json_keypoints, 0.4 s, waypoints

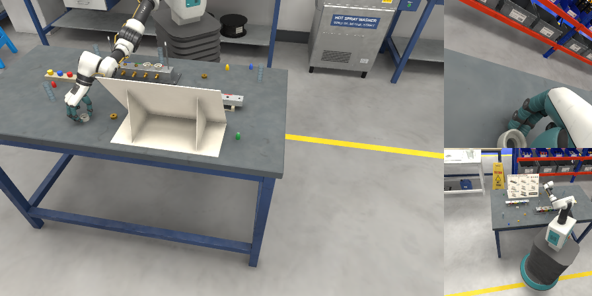R 512 -725 865, 0 -1 -100, 34 -94 1, 30, tips 15 22 125, 24 67 126, 6 67 125, -10 40 66, -21 39 59. Base. Camera 1625 -722 1663, -60 36 -71, 50 87 1
{"arm": {"points": [511.6, -724.1, 985.0, 503.3, -701.0, 864.9, 520.2, -748.6, 865.2], "thumb": [14.9, 21.5, 124.6], "index": [24.1, 67.0, 125.6], "middle": [6.3, 66.9, 125.4], "ring": [-10.1, 40.4, 66.2], "little": [-21.2, 39.1, 59.3]}, "base": [0.0, 0.0, 0.000]}

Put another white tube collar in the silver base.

{"arm": {"points": [512.2, -723.4, 990.2, 506.4, -709.0, 870.1, 517.0, -739.5, 870.3], "thumb": [16.9, 41.4, 119.8], "index": [22.7, 57.0, 123.0], "middle": [6.0, 60.1, 122.2], "ring": [-10.0, 40.4, 61.5], "little": [-20.4, 40.2, 55.1]}, "base": [0.3, 0.1, 0.000]}
